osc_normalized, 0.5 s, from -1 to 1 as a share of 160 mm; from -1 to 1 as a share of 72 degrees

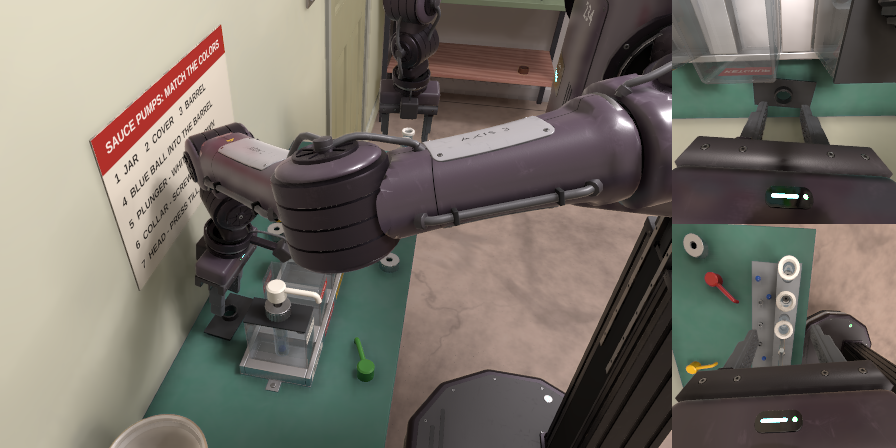R 345 -312 883, 2 -17 -98, -99 -13 0, 69. L 581 112 797, 17 -2 -98, 12 99 0, 43. Base. Camera 285 657 1434, 16 -76 -63, -98 -21 0

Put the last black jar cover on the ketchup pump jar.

[0.000, 0.000, 0.000, 0.000, 0.000, 0.000, -0.26, -0.005, -0.007, -0.077, 0.004, -0.002, 0.000, 0.23, 0.000, 0.000, 0.000]
